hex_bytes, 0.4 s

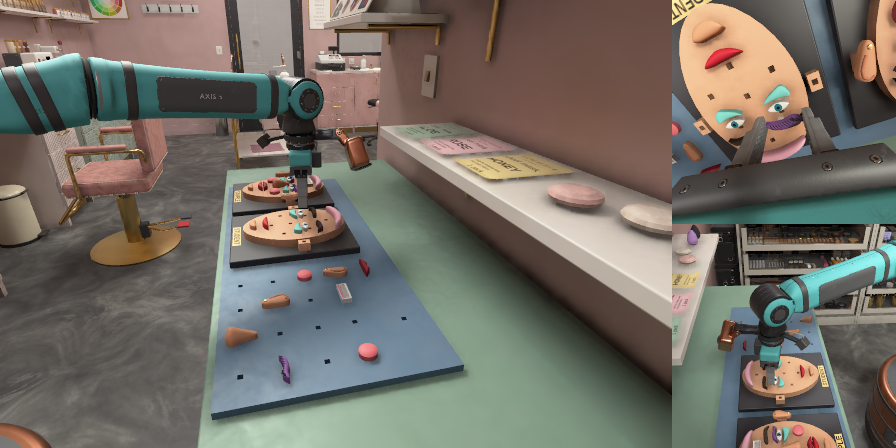R -79 328 821, 0 100 0, -5 0 100, 45. Camera 418, 0 43 90, 100 1 0

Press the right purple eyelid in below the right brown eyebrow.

81A7F58D5800800800AF4
